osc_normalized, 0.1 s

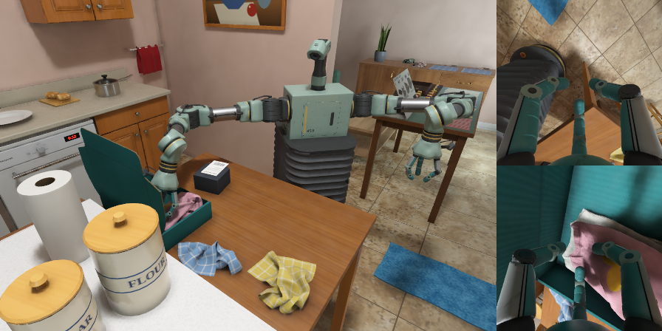R 447 -679 74, 27 -29 -92, -46 80 -39, 46, tips 0 -32 147, 26 16 147, -26 16 146. L 434 277 130, 0 1 -100, 86 50 0, 36, tips 0 26 146, 23 -13 147, -23 -13 147. Base. Camera 1279 -454 710, -86 9 -50, 11 99 -1

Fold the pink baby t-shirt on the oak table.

[0.007, 0.003, 0.000, 0.058, 0.011, -0.083, 0.34, 0.000, 0.000, 0.000, 0.001, -0.008, -0.001, 0.000, 0.000, 0.000, 0.000, 0.000, 0.000, 0.000, 0.000, 0.000, 0.48, 0.000, 0.000, 0.000, 0.000, 0.000, 0.000, 0.000, 0.000, 0.000, 0.000, 0.000, 0.000]
